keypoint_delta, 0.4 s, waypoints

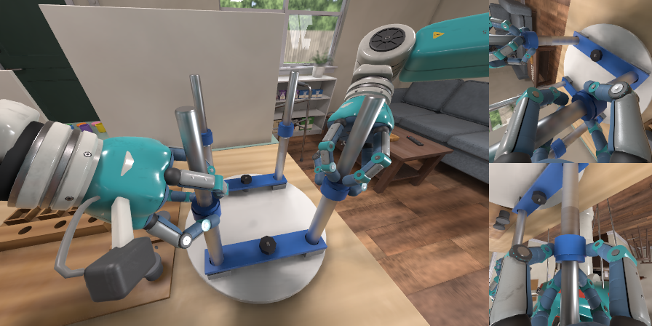R 139 163 178, -38 66 -65, 38 -53 -76, 32, tips 0 -33 123, 32 0 122, 0 12 116, -12 0 116. L -42 163 153, 64 65 42, 1 53 -85, 31, tips 0 32 122, 13 0 116, 0 -13 116, -33 0 122. Base. Head -8 36. Camera 1172, 0 59 81, 100 0 0

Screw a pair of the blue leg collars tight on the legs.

R526499474459493549420509566t500516495i479500493m500500500r500500500 L489498526513493453536509424t500485495i500500500m500500500r522500492
